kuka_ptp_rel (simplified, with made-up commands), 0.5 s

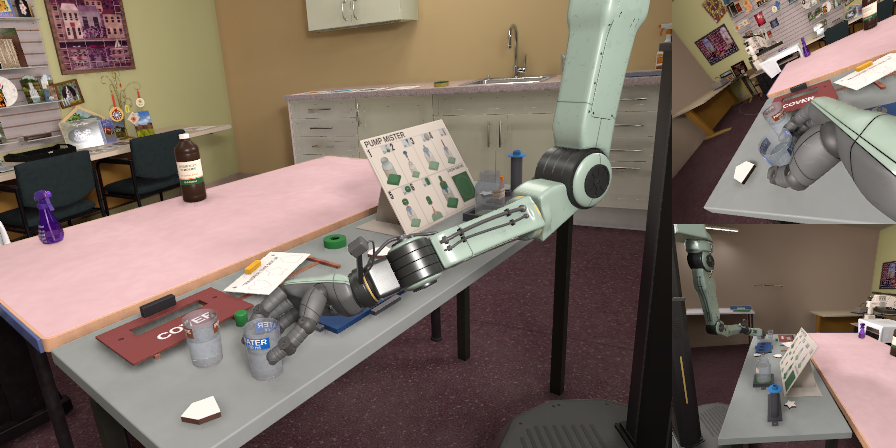R joints -30 5 79 -55 -32 133, 669 250 50, 64 58 -50, 67 -74 0, 46, tips 20 21 149, 27 86 150, 5 87 150, -16 82 146. Torso joints 617. Base. Camera 480 940 458, 9 -95 -31, -99 -6 -9

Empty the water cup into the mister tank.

PTP_REL {A1 0.11, A2 -0.18, A3 0.48, A4 0.46, A5 -0.08, A6 -0.56}
GRIP(31.2)
SET_index({index_x 0.1, index_y -2.1, index_z -0.1})
SET_middle({middle_x 0.0, middle_y -1.3, middle_z -0.1})
SET_ring({ring_x 0.0, ring_y -1.4, ring_z -0.9})
